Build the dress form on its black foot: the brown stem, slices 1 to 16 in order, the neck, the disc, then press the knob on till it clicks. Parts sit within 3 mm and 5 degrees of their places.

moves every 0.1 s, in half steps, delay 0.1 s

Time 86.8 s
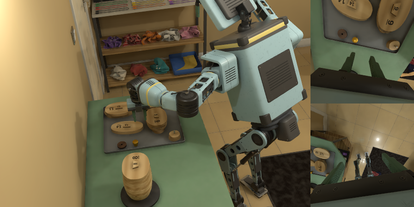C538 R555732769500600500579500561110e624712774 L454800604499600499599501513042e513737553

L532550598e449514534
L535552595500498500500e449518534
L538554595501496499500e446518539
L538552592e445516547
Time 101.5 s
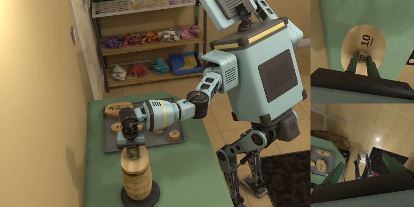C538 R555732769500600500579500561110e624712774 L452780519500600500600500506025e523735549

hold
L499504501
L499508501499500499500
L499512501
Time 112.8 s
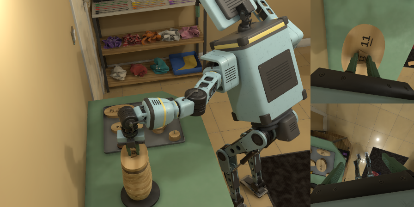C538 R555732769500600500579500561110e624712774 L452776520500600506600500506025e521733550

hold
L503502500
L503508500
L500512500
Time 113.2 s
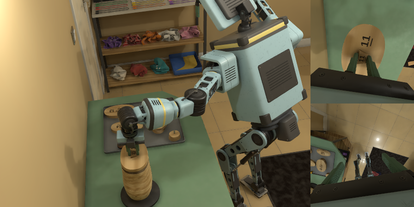C538 R555732769500600500579500561110e624712774 L452777520500600506600500506025e521733550

L500514500
L500514500
L501514501
L501508501
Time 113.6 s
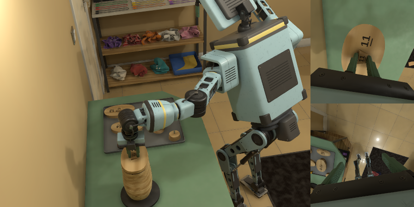C538 R555732769500600500579500561110e624712774 L452780520500600506600500506025e521734550

hold
hold
hold
L500502500500502500517
hold
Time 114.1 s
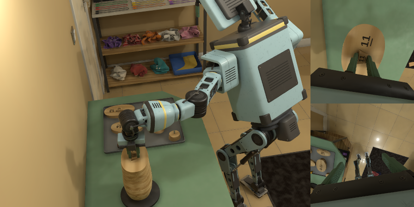C538 R555732769500600500579500561110e624712774 L452780520499600507600500506025e522735549

hold
hold
L500484503
L499456510
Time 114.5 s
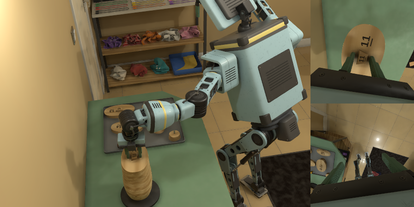C538 R555732769500600500579500561110e624712774 L452780520499600507600500505042e522735549

L494444537
L489456574499498499500
L486476602
L488494610500498500500
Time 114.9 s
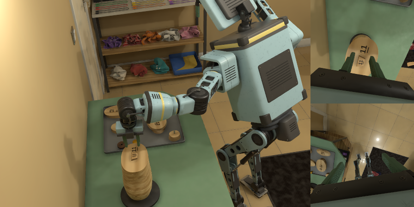C538 R555732769500600500579500561110e624712774 L450771531500600506600500506042e523731550

L491508613500496500500
L494514613
L495520615499498499500
L500524613499498499500e489512503
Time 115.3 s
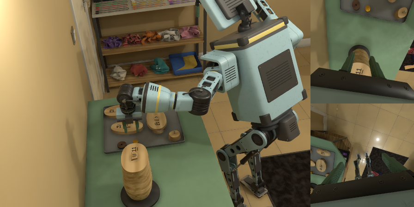C538 R555732769500600500579500561110e624712774 L448772555500600505600500508042e525731549

L505528613500496500500e486514503
L510532609500496500500
L511538605
L514546605500498500500
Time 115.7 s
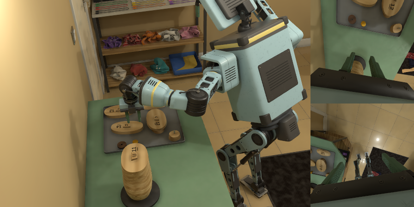C538 R555732769500600500579500561110e624711774 L449778578500600503599500510042e522733550

L517550599
L520556599499498499500
L522560593499496499500e462514518
L524562592
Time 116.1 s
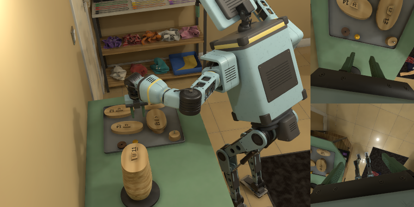C538 R555732769500600500579500561110e624712774 L453790600500600502599500512042e516734552

L527562586500498500500
L529568586499498499500
L531568585499496499500
L532568584
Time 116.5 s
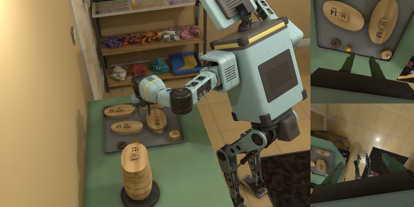C538 R555732769500600500579500561110e624712774 L458804619500600501599500514042e506736557

L534568582500498500500
L537570582499498501500
L537572579
L537574574500498500500
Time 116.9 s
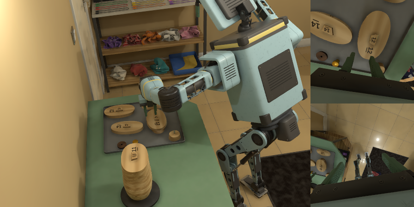C538 R555732769500600500579500561110e624712774 L466819637500600499599500516042e494740567

L531570557
L518562533
L507544513
L503520503
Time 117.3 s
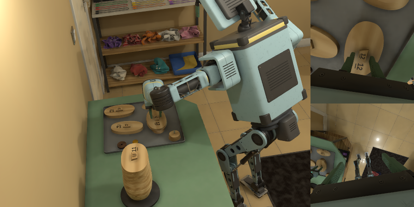C538 R555732769500600500579500561110e624712774 L471834647500600499599500517042e485747578

hold
hold
hold
L500500500500500500460
L500500500500500500460
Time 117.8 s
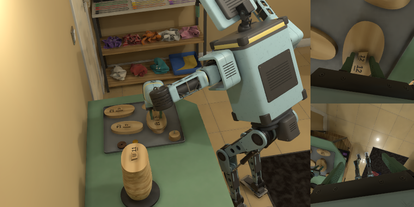C538 R555732769500600500579500561110e624712774 L471835647500600499599500517042e484747579

L500500500500500500467
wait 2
L500498500
L500494500
L499474499
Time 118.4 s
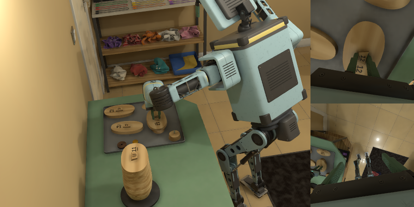C538 R555732769500600500579500561110e624712774 L471835647500600499599500517025e484747579

L496454493
L483436469500492500500
L470426445500480500500e543474446
L463428429500460500500e551478444
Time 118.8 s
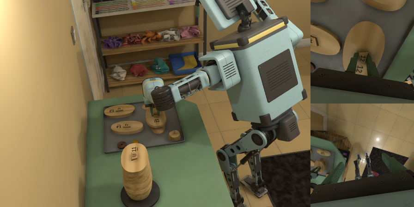C538 R555732769500600500579500561110e624712774 L469826644500600499598501519025e488744575

L462434422500444500500
L462440416500432500500
L463440412500424500500
L465442411499424499500e551486461
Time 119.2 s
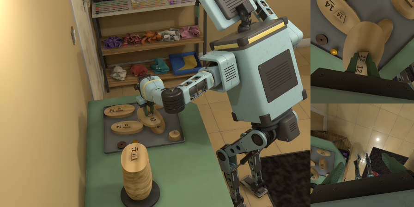C538 R555732769500600500579500561110e624712774 L462811628500600500584500555025e499739563

L466442409500422500500e550492465
L471444411500422500500
L475444409499424499500
L476440408500424500500
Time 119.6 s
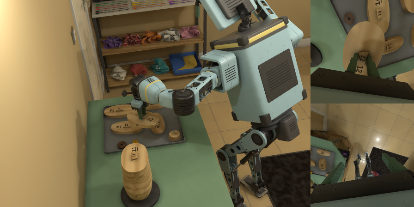C538 R555732769500600500579500561110e624711774 L455799608500600500540500592025e510736555

L476442408499424501500e537488483
L480442407499422501500e530490487
L483442407500422500500e528488489
L485442405500424500500e521482493
